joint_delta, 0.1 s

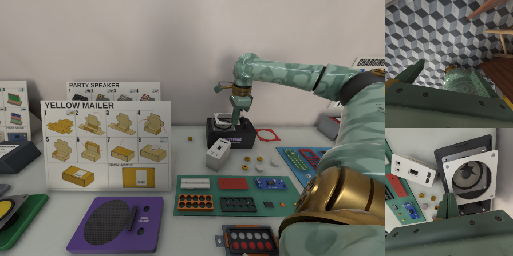R joints 15 102 1 97 138 -109 -3, 426 -536 960, 1 1 -100, 72 -70 1, 1. L joints 47 66 -72 114 78 -81 84, 381 327 640, 0 -1 -100, 17 -99 0, 110. Torso joints 215. Base. Head -44 34. Camera 186 -62 1266, 60 -58 -56, -69 -72 0

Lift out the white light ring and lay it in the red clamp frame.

R663524336474524487441499 L501501500503500498502500 B500500500
